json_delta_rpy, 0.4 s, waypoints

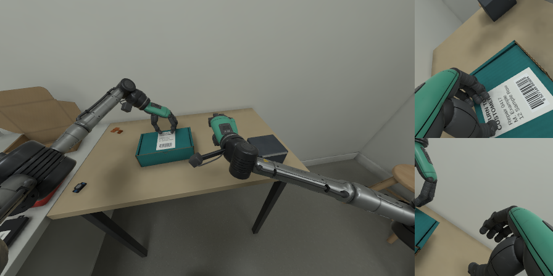R 572 68 145, 63 24 -74, 69 27 67, 50, tips 15 14 124, 21 79 126, 4 79 125, -13 80 121, -28 82 109. L 636 293 89, 0 0 -100, -36 93 0, 36, tips 15 -22 124, 21 -72 125, 4 -73 125, -13 -73 121, -27 -75 109. Base. Head 10 29. Camera 172 15 452, 76 15 -63, 16 -99 -3

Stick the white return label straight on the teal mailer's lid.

{"right": {"position": {"x": -0.2, "y": 0.1, "z": 0.3}, "rotation": {"roll": 0.0, "pitch": -0.1, "yaw": 0.4}, "thumb": {"thumb_x": 0.1, "thumb_y": -0.1, "thumb_z": 0.0}, "index": {"index_x": -0.1, "index_y": -0.4, "index_z": 0.0}, "middle": {"middle_x": 0.1, "middle_y": -0.6, "middle_z": -0.1}, "ring": {"ring_x": 0.0, "ring_y": 0.2, "ring_z": 0.0}, "little": {"little_x": 0.0, "little_y": 0.1, "little_z": 0.0}}, "left": {"position": {"x": 0.5, "y": -0.5, "z": -8.1}, "rotation": {"roll": -0.1, "pitch": -0.3, "yaw": 0.8}, "thumb": {"thumb_x": 0.1, "thumb_y": 0.7, "thumb_z": 1.0}, "index": {"index_x": 0.0, "index_y": 0.1, "index_z": 0.0}, "middle": {"middle_x": 0.7, "middle_y": -0.8, "middle_z": 0.0}, "ring": {"ring_x": 0.0, "ring_y": 0.1, "ring_z": 0.0}, "little": {"little_x": 0.1, "little_y": -0.7, "little_z": 0.0}}, "base": {"forward": -0.1, "left": -0.1, "turn_left": 0.0}, "head": {"pan": -0.4, "tilt": 0.0}}
